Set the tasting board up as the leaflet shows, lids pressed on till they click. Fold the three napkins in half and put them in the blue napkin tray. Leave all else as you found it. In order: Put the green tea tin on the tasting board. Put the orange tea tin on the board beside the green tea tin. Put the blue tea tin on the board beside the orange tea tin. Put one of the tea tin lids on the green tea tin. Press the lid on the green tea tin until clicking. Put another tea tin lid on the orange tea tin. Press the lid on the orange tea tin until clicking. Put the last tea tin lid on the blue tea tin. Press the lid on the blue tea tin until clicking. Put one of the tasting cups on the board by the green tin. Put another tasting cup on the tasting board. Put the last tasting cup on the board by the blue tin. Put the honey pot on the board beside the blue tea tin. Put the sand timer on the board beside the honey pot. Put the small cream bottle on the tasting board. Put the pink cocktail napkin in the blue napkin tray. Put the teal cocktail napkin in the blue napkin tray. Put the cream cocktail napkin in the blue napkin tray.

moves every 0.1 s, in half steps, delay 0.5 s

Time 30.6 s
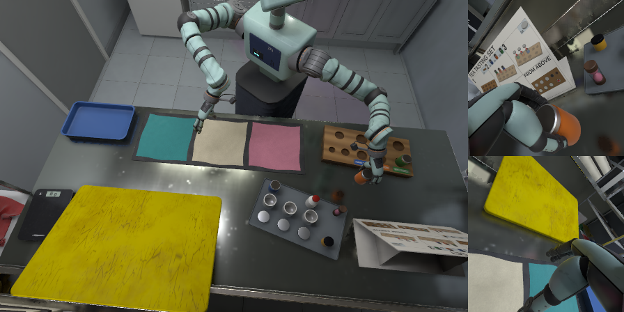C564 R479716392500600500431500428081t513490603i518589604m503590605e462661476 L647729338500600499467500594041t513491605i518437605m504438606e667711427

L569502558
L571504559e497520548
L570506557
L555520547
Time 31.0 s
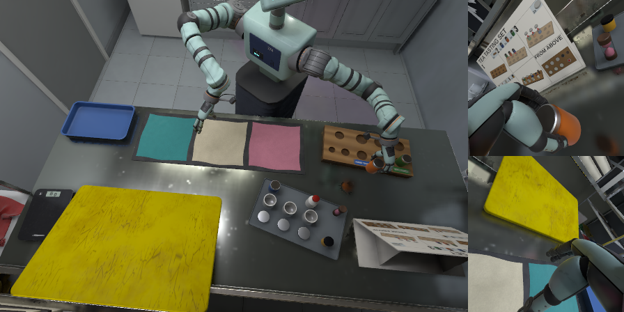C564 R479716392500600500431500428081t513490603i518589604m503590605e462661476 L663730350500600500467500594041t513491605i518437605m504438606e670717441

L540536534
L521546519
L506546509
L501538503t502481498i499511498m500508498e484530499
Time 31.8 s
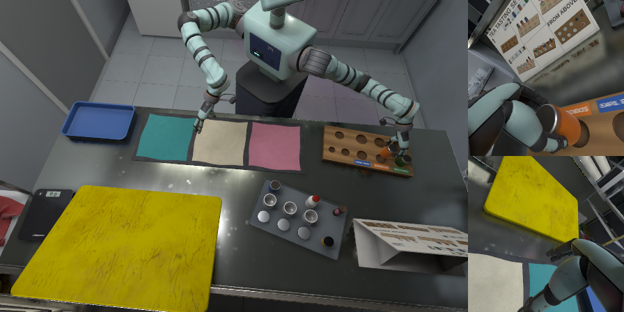C564 R479716392500600500431500428081t513490603i518589604m503590605e462661476 L686740369500600500467500594041t513491605i518437605m504438606e666727457

hold
L501496503
L503498499501500498500
L505498496502500497500
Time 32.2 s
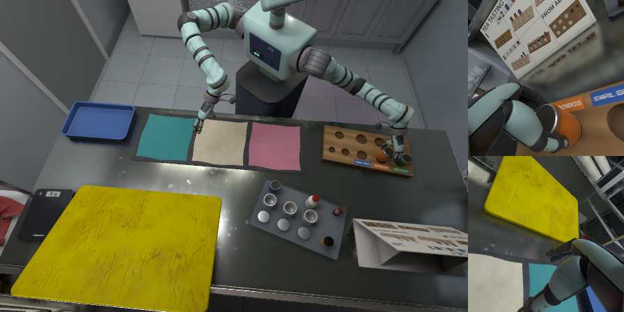C564 R479716392500600500431500428081t513490603i518589604m503590605e462661476 L686746369500600500467500594041t514492605i518437605m503438606e664730457

L505500496502500497500
L503500499t499484498
L502502501
L499504502
L499506502
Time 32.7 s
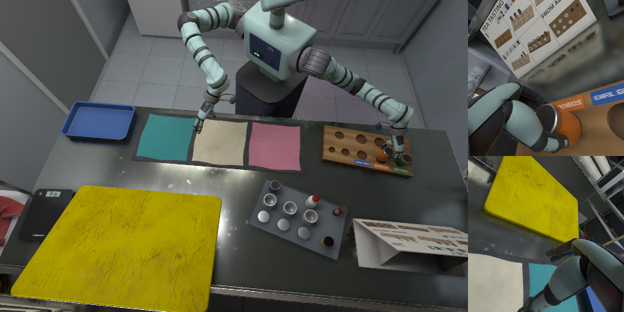C564 R479716392500600500431500428081t513490603i518589604m503590605e462661476 L686746368501600501467500594041t515492605i518437605m503438606e664730456

L501506503
L501506503t500481497i499511498
L499506504t500479497i499512498m501508498
L499506504t501477496i500513497m501509498
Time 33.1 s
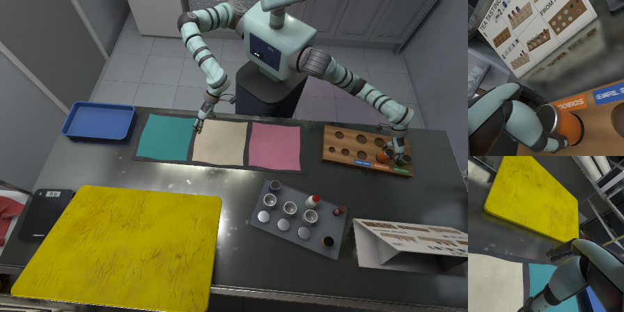C564 R479716392500600500431500428081t513490603i518589604m503590605e462661476 L687747368502600501467499594041t514492605i518437605m503438606e664730456

L501506503
L501506503
L499506502i499513497
L499504502
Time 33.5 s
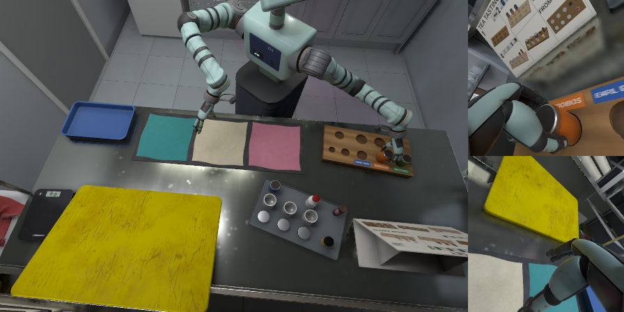C564 R479716392500600500431500428081t513490603i518589604m503590605e462661476 L687750368502600501467499594041t513492604i517437605m503438606e663732456

L501496503
L501496503500500500500
hold
hold
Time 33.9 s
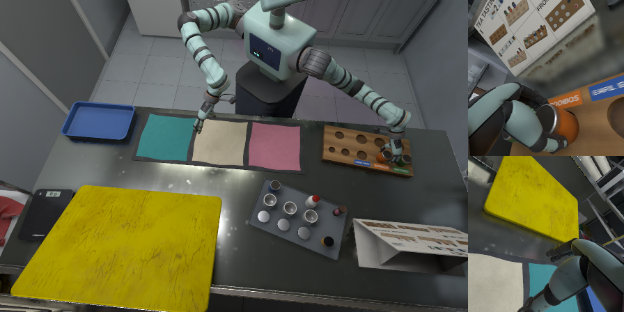C564 R479716392500600500431500428081t513490603i518589604m503590605e462661476 L687752368502600501467499594041t513491604i518438605m504438606e663733456

hold
hold
Lt501479497
Lt500490499i499506499m500504499
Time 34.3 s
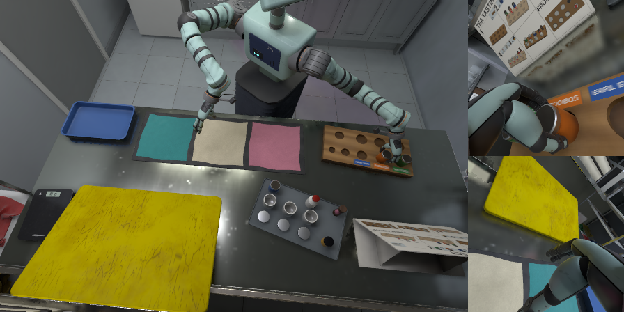C564 R479716392500600500431500428081t513490603i518589604m503590605e462661476 L687752368502600501467500594041t513492604i518438605m504438606e663733456

Lt500501500i500499500m500500501
Lm500499500
Lt500501500i500498500m500498500
Lt500501500i500498500m500498499
Lt500503500i500497500m500497500
Lt500507500i500490500m500488500
Lt500510500i500486500m500485499
Lt500506500m500488499
Lt500501500
Lt500498500
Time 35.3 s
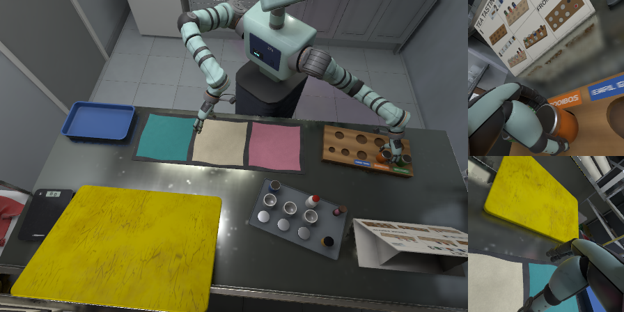C564 R479716392500600500431500428081t513490603i518589604m503590605e462661476 L687752368502600501467500594047t513495604i518435605m504435606e663733456

hold
hold
hold
hold
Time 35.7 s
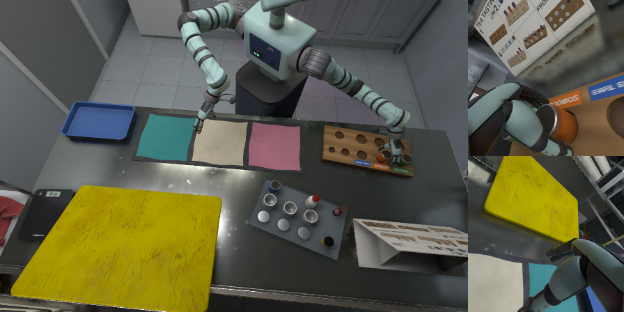C564 R479716392500600500431500428081t513490603i518589604m503590605e462661476 L687752368502600501467500594069t513503605i518421605m503421605e663733456

hold
L500498500
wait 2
L501494503
L501482503
L501466503
L499450504
L496438502
L482436498
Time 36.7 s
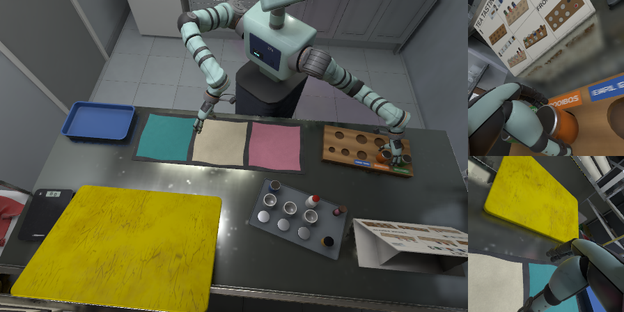C564 R479716392500600500431500428081t513490603i518589604m503590605e462661476 L687752367502600501467500594068t513501605i518421605m503420605e663733456

L466442494500504500500
L443460488500506500500e508482484
L423478482499508502500
L414490478499508502500
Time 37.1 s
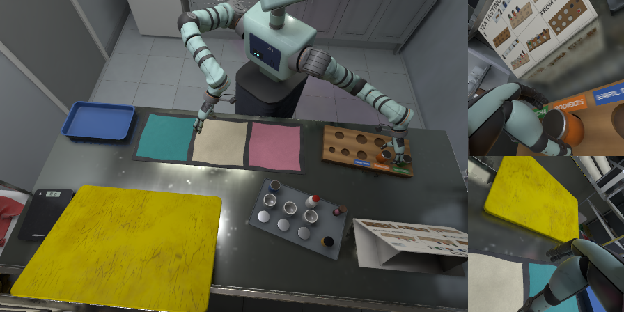C564 R479716392500600500431500428081t513490603i518589604m503590605e462661476 L687744368502600501467500594068t513501605i518421605m503420605e666726456

L414494478499508502500
L411492479499510502500e501494467
L411492479499510502500e498496460
L409494478499510502500
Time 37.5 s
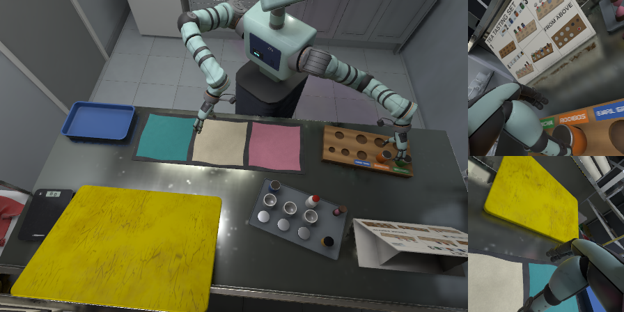C564 R479716392500600500431500428081t513490603i518589604m503590605e462661476 L677734365502600501470500595068t513501605i518421605m503420605e669721453

L409494478501510503500
L411492479501510503500
L411492479499508502500
L411494479499506502500e490482440
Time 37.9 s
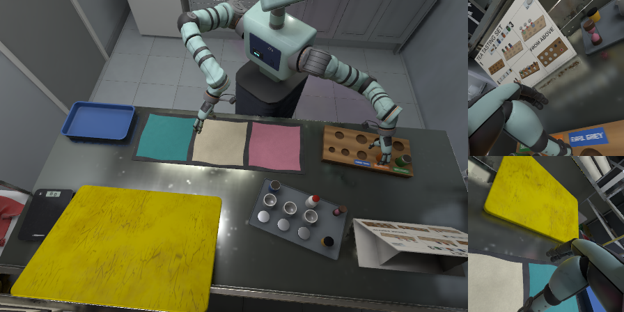C564 R479716392500600500431500428081t513490603i518589604m503590605e462661476 L658733359502600500476500597068t513501605i518421605m503420605e669720446

L410494480e486478435
L410494480499498502500e482466430
L410494480499492502500e476456424
L410494480499490502500
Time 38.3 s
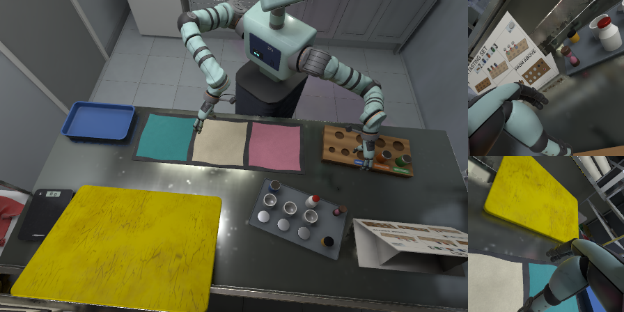C564 R479716392500600500431500428081t513490603i518589604m503590605e462661476 L638732354501600501483500599068t513501605i518421605m503420605e669714435

L409496482499490502500
L409496482499490502500
L410496483499490502500
L421494485499492502500
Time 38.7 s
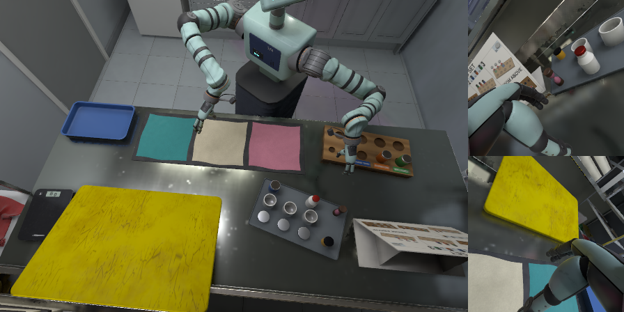C564 R479716392500600500431500428081t513490603i518589604m503590605e462661476 L617732349501600500483500599068t513501605i518421605m503420605e665707419

L433494489501492503500
L440494489501492503500
L436492484499492502500e363318485
L425490483499490502500
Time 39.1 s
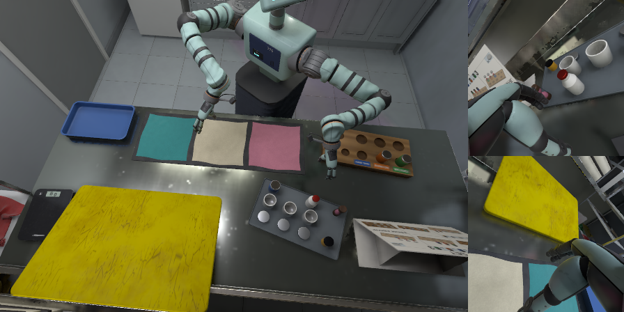C564 R479716392500600500431500428081t513490603i518589604m503590605e462661476 L597732344501600500475500597068t513501605i518421605m503420605e655689402

L409496485499490502500e358436482
L406498483499490502500e387486478
L409500482501492503500e409514475
L417504483501492503500e423530475
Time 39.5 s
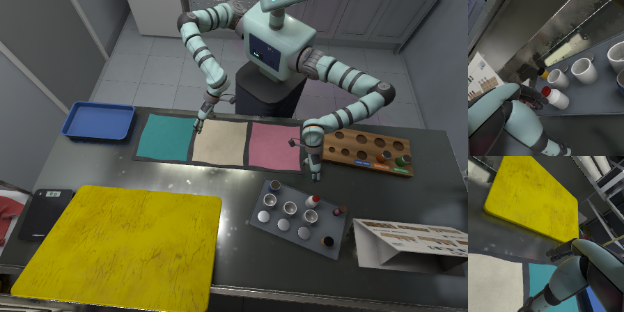C564 R479716392500600500431500428081t513490603i518589604m503590605e462661476 L583732340501600500468501595068t513501605i518421605m503420605e633657395

L442516490501494503500e448536477
L471530497e466532482
L492532502499500502500e481522489
L501526503e489520491
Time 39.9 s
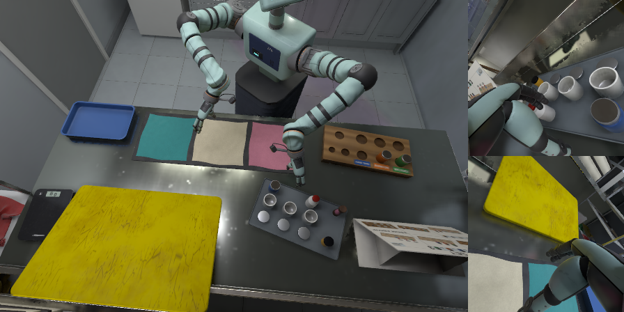C564 R478716392500600500431500428081t513490603i518589604m503590605e462661476 L563732336501600500461501592068t513501605i518421605m503420605e607650391

L501514503
L501502503
hold
hold
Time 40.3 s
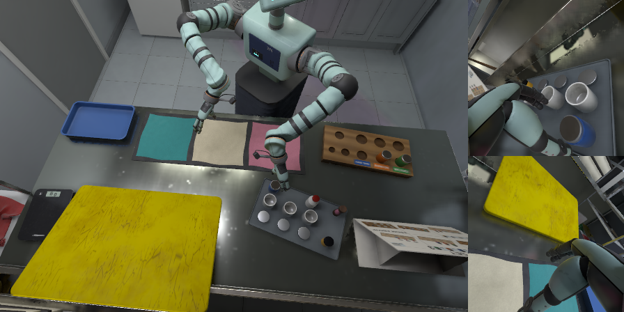C564 R478716392500600500431500428081t513490603i518589604m503590605e462660476 L552738333501600500457500590068t513501605i518421605m503420605e598656387

L501500503
L501506503500502500500
L501512503500504500500
L499518504500506500500
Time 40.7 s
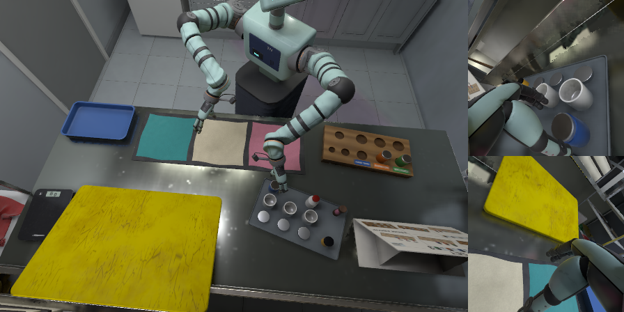C564 R479716392500600500431500428081t513490603i518589604m503590605e462660476 L552741333500600500457500590068t513501605i518421605m503420605e598657387

L499524504498508499500
L501526503498510499500e497518493
L501522503499508502500e501522491
L502518504499506502500e500518493
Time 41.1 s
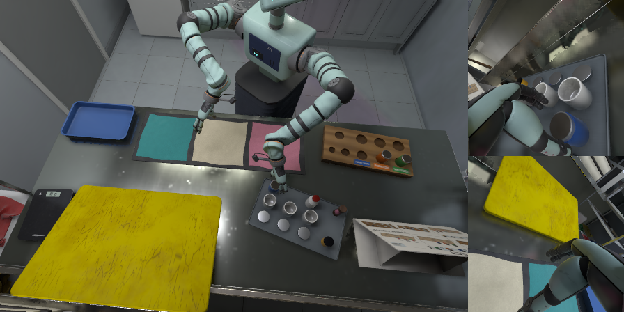C564 R479716392500600500431500428081t513490603i518589604m503590605e462660476 L553743333500600500459500591068t513501605i518421605m503420605e598658386

L501510506500504500500e501512496
L499506504500502500500e495510497
L501502503
hold
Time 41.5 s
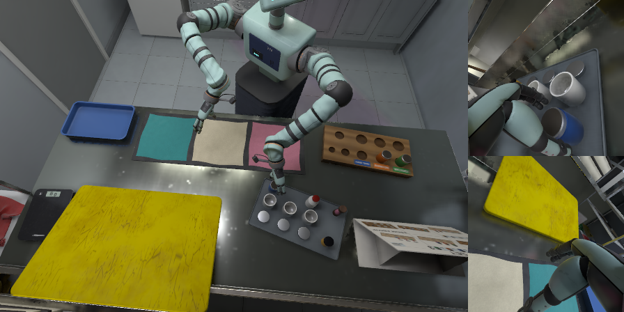C564 R479716392500600500431500428081t513490603i518589604m503590605e462661476 L553749333500600500464501593068t513501605i518421605m503420605e598662385

L501496503
hold
Lt500497500i500503500m500503500
Lt500495500i500506500m500505500
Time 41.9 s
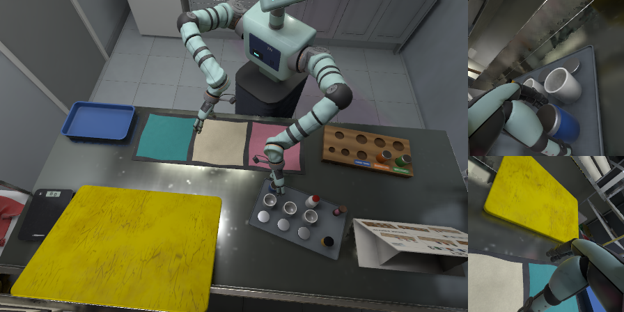C564 R479716392500600500431500428081t513490603i518589604m503590605e462661476 L553752333500600500466501594068t513501605i518421605m503420605e598663384

Lm500505500
Lt499495500i500506500m500505500
Lt499495500i500506500m500505500
Lt500495500i500505500m500505500
Lt500496500i500505500m500505500
Lt500496500i500505500m500505500
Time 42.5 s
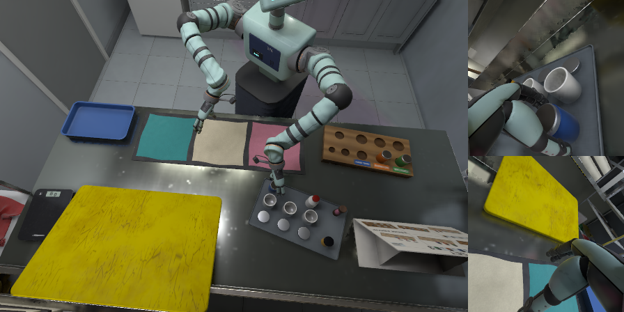C564 R479716392500600500431500428081t513490603i518589604m503590605e462661476 L553752333500600500466501594061t513498605i518425605m504424605e598663384

Lt500496500i500505500m500505500
Lt500501500i499500500m500505500
Lt500501500i500499500m500505500
Lt500496500i500503500m500501500
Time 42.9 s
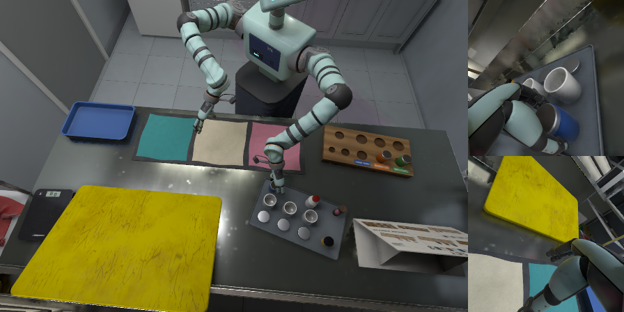C564 R479716392500600500431500428081t513490603i518589604m503590605e462661476 L553752333500600500466501594049t513493605i518431605m504430605e598663384

Lt501486499i500508499m500502499
Lt501479497i500513498m500504499
Lt501478496i499513497m500506498
Lt501478496i499515497m500508498
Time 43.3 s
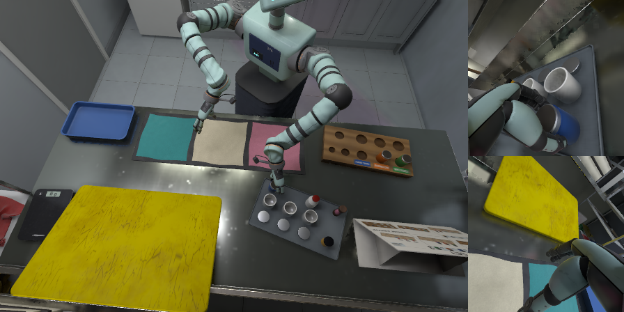C564 R479716392500600500431500428081t513490603i518589604m503590605e462661476 L553752333500600500466501594045t513492605i518434605m504435605e598663384

hold
hold
L501482503
L501464503
